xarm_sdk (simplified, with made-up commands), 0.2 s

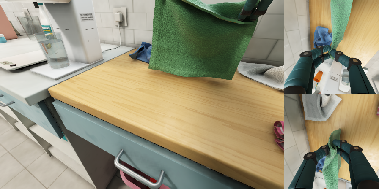R 587 -41 1061, 26 0 -96, -96 -3 -26, 1, tips 0 -6 147, 12 11 147, -12 12 147. L 581 159 1120, 27 13 -95, -95 -10 -28, 0, tips 0 5 144, 12 -10 145, -12 -9 146. Base. Head 25 35. Camera 188 37 1060, 74 35 -57, 42 -91 0
right.set_servo_cartesian([586.8, -40.8, 1060.9, -164.7, -0.3, -88.3])
right.set_gripper_position(6)
right.move_thumb(0.0, -6.5, 147.1)
right.move_index(11.5, 11.0, 147.5)
right.move_middle(-11.5, 11.8, 147.5)
left.set_servo_cartesian([581.3, 158.7, 1119.9, -163.6, 5.5, -82.4])
left.set_gripper_position(0)
left.move_thumb(0.0, 5.3, 143.8)
left.move_index(11.5, -9.9, 145.1)
left.move_middle(-11.5, -9.0, 146.1)
base.move(0.0, 0.0, 0.0)
head.move(25.1, 34.9)

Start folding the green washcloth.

right.set_servo_cartesian([592.8, -43.8, 1071.6, -163.6, -0.4, -88.3])
right.set_gripper_position(0)
right.move_thumb(0.0, 11.5, 138.1)
right.move_index(11.5, -2.8, 141.8)
right.move_middle(-11.5, -2.2, 141.9)
left.set_servo_cartesian([589.0, 156.2, 1129.8, -162.0, 5.4, -82.2])
left.move_thumb(0.0, -1.7, 140.9)
left.move_index(11.5, -4.7, 143.2)
left.move_middle(-11.5, -2.7, 142.9)
base.move(0.2, 0.0, 0.0)
